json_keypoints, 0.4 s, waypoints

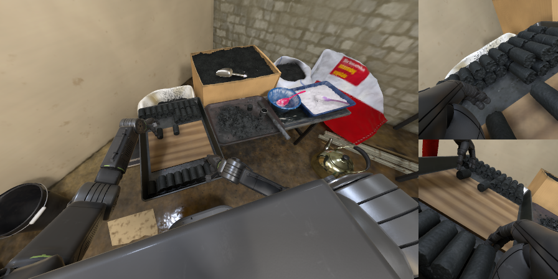R 356 -90 62, 0 26 -97, 100 0 0, 58, tips 13 4 105, 20 75 106, 5 75 105, -9 36 47, -18 35 43. L 652 116 63, -2 -26 -97, -100 5 0, 75, tips 13 4 104, 20 -83 105, 6 -83 105, -8 -33 55, -18 -33 50. Base. Camera 120 -21 682, 52 -16 -84, -29 -96 0
{"right": {"points": [355.6, -120.9, 177.5, 316.6, -89.9, 61.6, 394.7, -89.8, 61.6], "thumb": [12.8, 4.1, 104.7], "index": [19.6, 74.9, 105.6], "middle": [5.4, 74.8, 105.5], "ring": [-8.7, 35.7, 46.9], "little": [-18.2, 34.7, 43.0]}, "left": {"points": [654.4, 147.0, 178.5, 604.8, 118.6, 62.7, 699.7, 113.6, 62.3], "thumb": [12.7, 4.4, 104.4], "index": [20.0, -83.3, 105.3], "middle": [5.7, -83.2, 105.2], "ring": [-8.1, -33.3, 55.0], "little": [-17.6, -33.2, 49.9]}, "base": [0.0, 0.0, 0.000]}

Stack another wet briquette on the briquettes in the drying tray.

{"right": {"points": [355.7, -121.1, 177.1, 324.0, -90.1, 61.2, 387.2, -90.0, 61.1], "thumb": [12.6, 13.1, 104.6], "index": [19.5, 71.0, 105.7], "middle": [5.3, 69.6, 105.2], "ring": [-8.5, 35.5, 47.0], "little": [-17.8, 34.7, 43.0]}, "left": {"points": [653.8, 147.7, 176.2, 605.2, 119.4, 60.1, 699.5, 114.8, 60.1], "thumb": [12.7, 4.2, 104.5], "index": [20.0, -83.2, 105.3], "middle": [5.7, -83.3, 105.2], "ring": [-8.2, -33.4, 54.5], "little": [-18.2, -33.3, 49.3]}, "base": [0.1, -0.2, 0.000]}
